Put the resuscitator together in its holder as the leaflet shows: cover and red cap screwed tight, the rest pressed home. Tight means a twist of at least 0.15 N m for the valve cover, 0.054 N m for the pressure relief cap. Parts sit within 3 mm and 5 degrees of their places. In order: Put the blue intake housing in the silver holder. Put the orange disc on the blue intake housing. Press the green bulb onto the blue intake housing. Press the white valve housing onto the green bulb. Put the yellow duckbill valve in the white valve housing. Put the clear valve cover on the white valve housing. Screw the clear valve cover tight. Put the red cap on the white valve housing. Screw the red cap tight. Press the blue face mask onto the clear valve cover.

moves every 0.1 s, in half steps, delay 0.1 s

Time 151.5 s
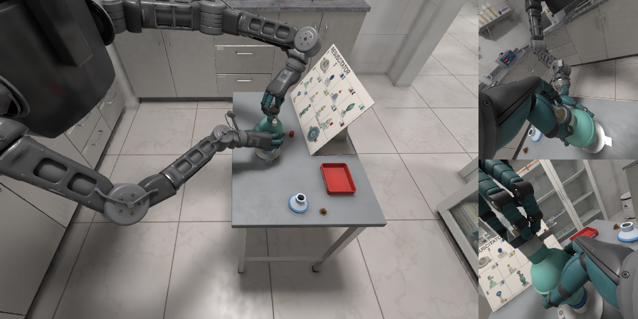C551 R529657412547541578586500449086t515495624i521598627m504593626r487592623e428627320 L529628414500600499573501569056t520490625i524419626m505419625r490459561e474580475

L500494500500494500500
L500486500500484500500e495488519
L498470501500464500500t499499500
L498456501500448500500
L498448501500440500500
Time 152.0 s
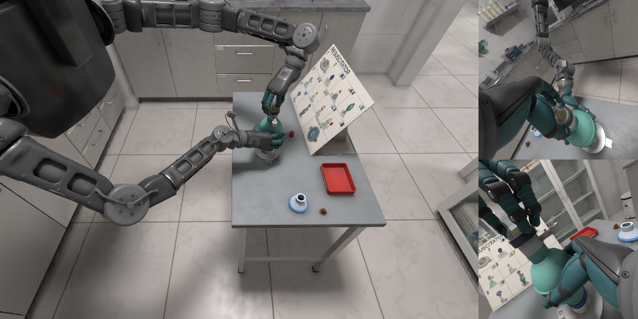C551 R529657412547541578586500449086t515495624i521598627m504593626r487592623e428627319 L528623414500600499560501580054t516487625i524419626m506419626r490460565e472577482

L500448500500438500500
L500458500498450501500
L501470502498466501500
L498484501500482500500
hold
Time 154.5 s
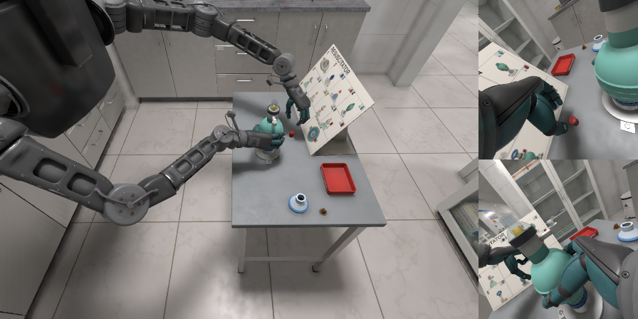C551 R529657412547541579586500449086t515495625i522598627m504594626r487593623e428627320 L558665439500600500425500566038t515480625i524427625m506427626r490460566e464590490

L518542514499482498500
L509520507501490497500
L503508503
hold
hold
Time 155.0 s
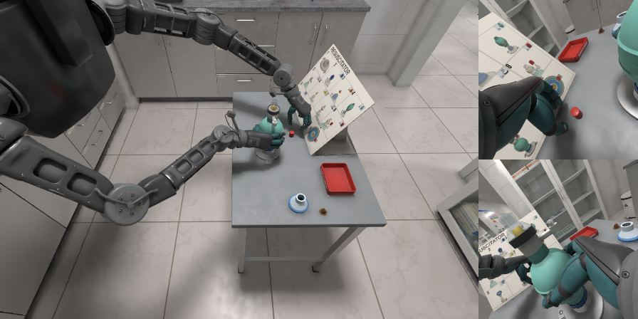C551 R529657412547541579586500449086t515495625i522598627m504594626r487593623e428627320 L562672441501600500418501557038t515480625i524427625m506427626r490460566e465592488

L493502492
L487504483
L482506475
L479510474
L483518479
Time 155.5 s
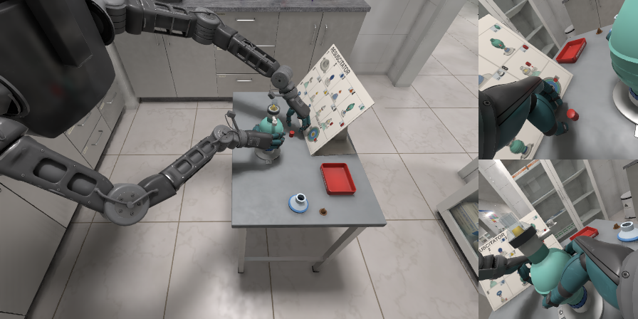C551 R529657412547541579586500449086t515495625i522598627m504594626r487593623e428627319 L559673438501600500418501557038t515480625i524427625m506427626r490460566e465592489

L491526488
L496524495
L497516499
hold
hold
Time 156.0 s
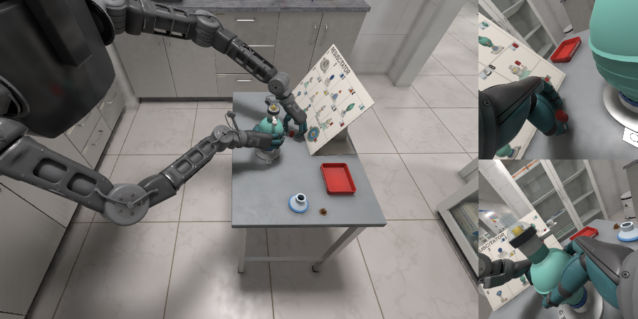C551 R529657412547541579586500449086t515495625i522598627m504594626r487593623e428627320 L558678435501600500418501557038t515480625i524427625m506427626r490460566e465594487

hold
Ri499495501r501497500 L502502499
Lt500494500i500505500m500506500
L502502499
Lt500494500i500505500m500506500
Lt500495500i500505500m500506500
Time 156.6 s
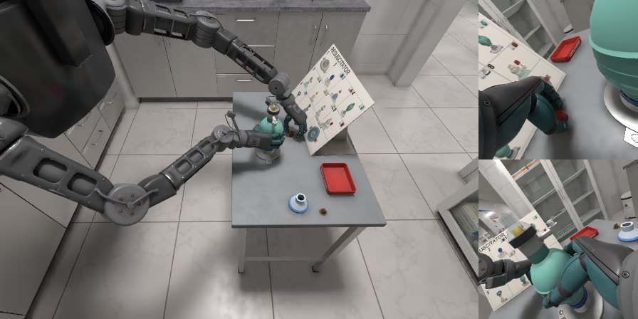C551 R529657412547541579586500449086t515495624i521598627m504594626r488593623e428627319 L558678435501600500418501557028t515475625i524431625m506432626r490460566e465594486

Lt500495500i500505500m500506500
Lt500495500i500505500m500506500
Lt499495500i500506500m500506500
Lt499500500i500506500m500501500
Li500506500
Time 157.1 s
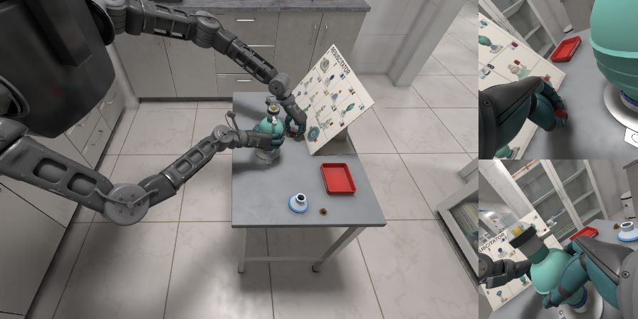C551 R529657412547541579586500449086t515495624i521598627m504594626r488593623e428627319 L558678435501600500418501557016t515469625i524439626m506439627r490460566e465594486

Lt500494498i500502499m500504498
Lt501486496i499503498m500507497r500499498
Lt502483495i499504498m500508497r500500497
Lt502485496i499505498
L500498500t501486496i499506498m500508497r500500497
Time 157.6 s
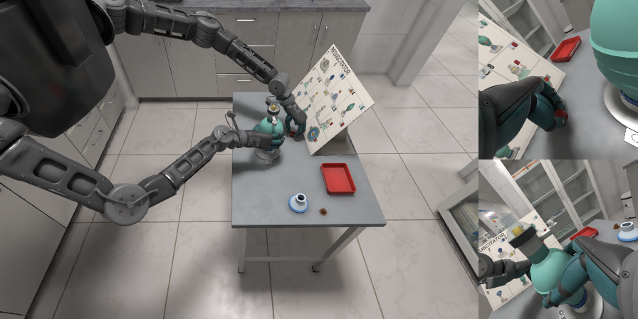C551 R529657412547541579586500449086t515495624i521598627m504594626r488593623e428627319 L558679435501600500418501557013t516468624i524440625m506440626r490460564e465594487

L500488500r500500497
L500472500
L499448496r500500497e500466522
L497426493
L497400486500496500500
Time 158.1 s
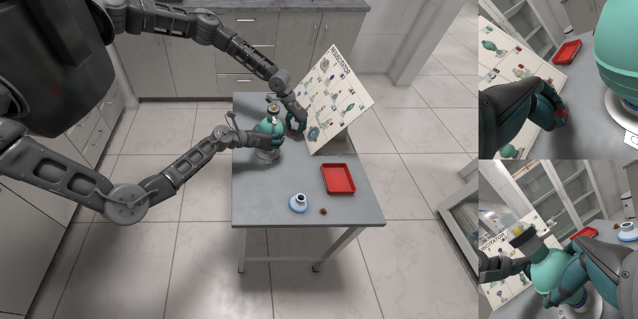C551 R529657412547541579586500449086t515495624i521598627m504594626r488593623e428627319 L558673435501600500418501557013t516468624i524440625m506440626r490460560e465591489

L493386481499490503500r500499497
L490378469499482503500t501485495i498507498m499509496
L487380460500474500500t501483495i498508498m499510496
L479386446500460500500t501482494i498509497m499510495r499499499e509450501
L474396437501446502500e518452485
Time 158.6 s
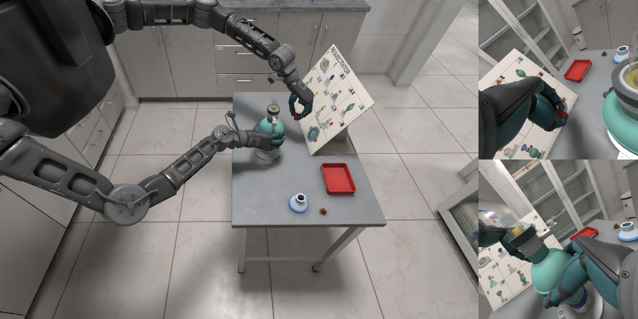C551 R529657412547541579586500449086t515495624i521598627m504594626r488593623e428627319 L555642427501600500410501544013t516468624i524440626m506441626r490459557e465577495

L465408426501434502500r499498499
L455420421501426502500
L440440422498424501500
L428458429498428501500
L425476443501440502500
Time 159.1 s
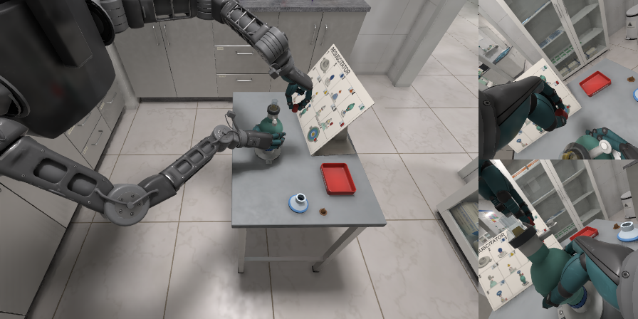C551 R529657412547541579586500449086t515495624i521598627m504594626r488593623e428627319 L546623411501600499400501492012t516468624i524440625m505441625r489457555e471571487

L429488459501454502500e521490454
L444498477501470502500
L462504489501484502500
L480504497
Rt499523502r500496500 L491502499501498502500
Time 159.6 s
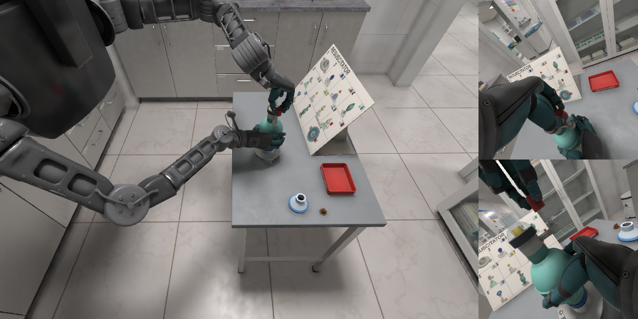C551 R529657412547541579586500449086t515495624i521598627m504594626r488593623e428627319 L530619402502600499410501457012t516468624i524440625m505441625r489457555e475569478

hold
hold
L500506500
L500512500t500482494m500509496
L500518500
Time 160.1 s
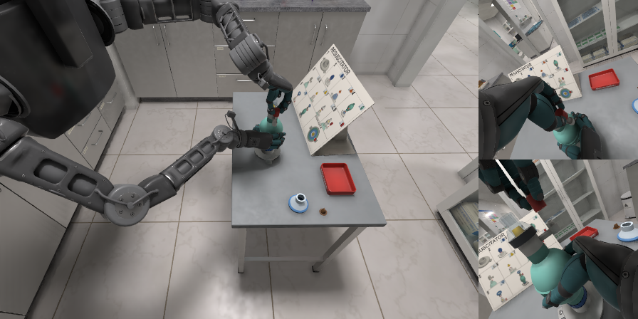C551 R529657412547541579586500449086t515495624i521598627m504594626r488593622e428627319 L529620402501600499410500457012t516468624i524440625m505441625r489457555e475569477

L498522501
L498524501
L498522501
L500516500
L500510500
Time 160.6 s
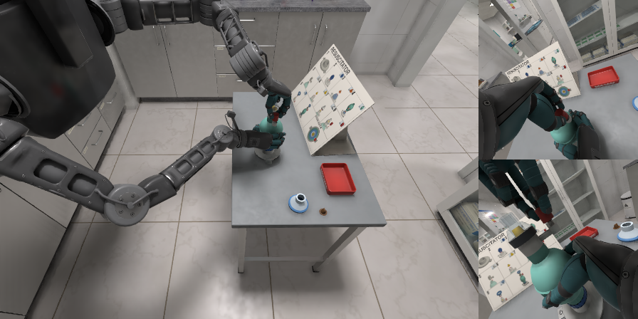C551 R529657412547541579586500449086t515495624i521598627m504594626r488593622e428627319 L529625402501600499410500457012t515468624i524440625m505441625r489457555e475572477

hold
hold
L500502500500526500500
L500500500500552500500
L501500504500582500500e471488565
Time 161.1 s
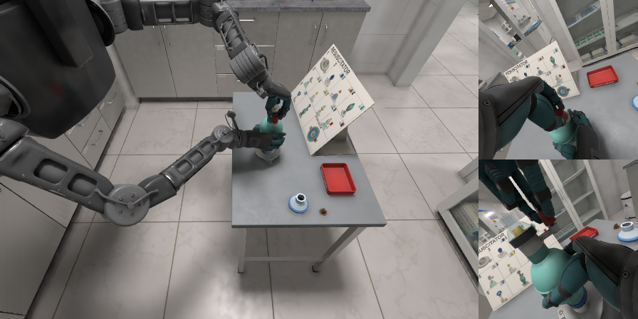C551 R529657412547541579586500449086t515495625i521598627m504594626r488592622e428627319 L529626401501600499408501462012t516468624i524440625m505441625r489457555e474572478

L501502502498600501500
L499500503498606501500
L499502503500602500500e470488550
L500502500499594498500
L503500501497586499500
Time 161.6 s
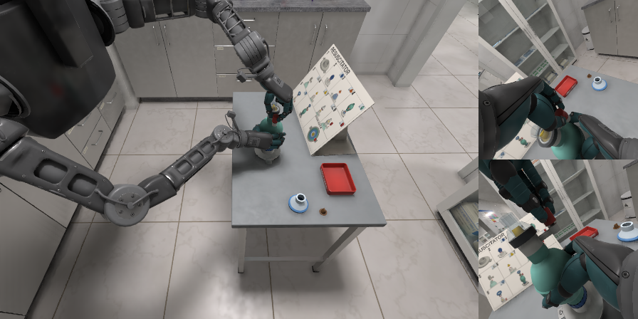C551 R529657412547541579586500449086t515495625i521598627m504594626r488593622e428627319 L529626402500600500413500549012t516468624i524440625m505441625r489457555e466569495

L501500502498580501500t499482494
L501500502498578501500
L500502500498578501500e511512483
L499502498498580501500e515526473
L500502500499588498500e525544454
